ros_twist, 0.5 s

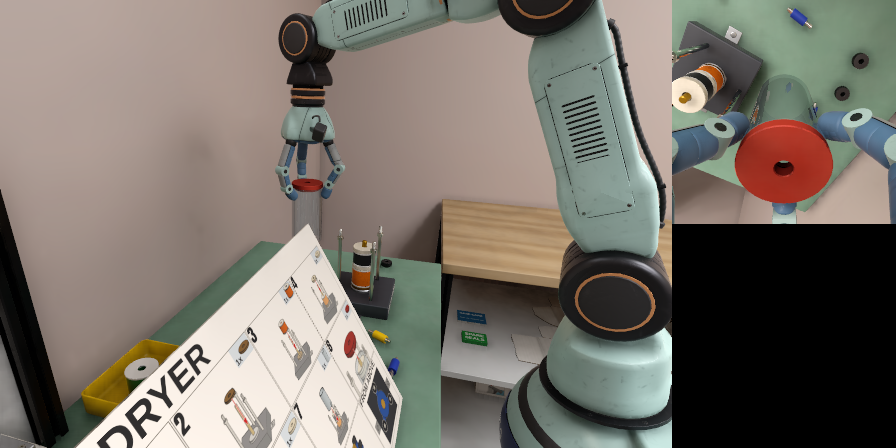R 436 -116 258, 1 1 -100, 100 2 1, 52, tips 0 -34 146, 29 16 146, -30 18 146. Base. Camera 203 543 448, 24 -91 -35, -96 -27 3

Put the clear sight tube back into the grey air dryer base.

twist: {linear: {x: -0.167, y: -0.119, z: 0.018}, angular: {x: 0.00, y: 0.01, z: -0.02}}
gripper: {position: 0.037}
thumb: {thumb_x: 0.000, thumb_y: 0.000, thumb_z: 0.000}
index: {index_x: 0.000, index_y: 0.000, index_z: 0.000}
middle: {middle_x: -0.002, middle_y: -0.002, middle_z: 0.001}
cmd_vel: {linear: {x: 0.000, y: 0.000}, angular: {z: 0.000}}
